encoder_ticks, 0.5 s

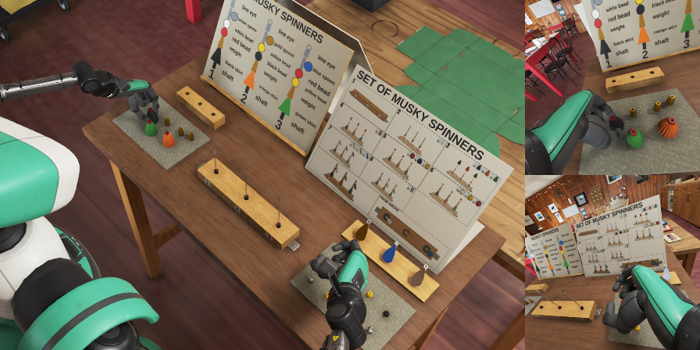R joints 61 88 -77 110 -44 17 -173, 490 -264 155, 12 81 -58, 99 -15 1, 11, tips 18 28 106, 18 65 107, 6 43 74, -10 40 66, -22 39 60. L joints 23 73 -34 94 69 -37 37, 522 393 28, 8 -34 -94, -97 -25 1, 10, tips 15 -30 124, 15 -66 125, 6 -43 67, -9 -40 60, -21 -39 55. Torso joints 311. Base. Camera -10 -590 1181, 42 43 -80, 72 -69 1
2748,3049,1168,3304,1542,2241,81,11,18,28,106,18,65,107,6,43,74,-10,40,66,-22,39,60,2307,2874,1662,3115,2834,1631,2472,10,15,-30,124,15,-66,125,6,-43,67,-9,-40,60,-21,-39,55,311,0,0,2048

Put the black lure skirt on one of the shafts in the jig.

2748,3050,1168,3304,1543,2241,81,11,18,28,106,18,64,108,6,43,75,-10,40,67,-21,39,60,2328,2919,1690,3163,2864,1581,2491,0,16,-38,122,16,-58,123,7,-44,63,-10,-41,57,-21,-41,52,311,0,0,2048
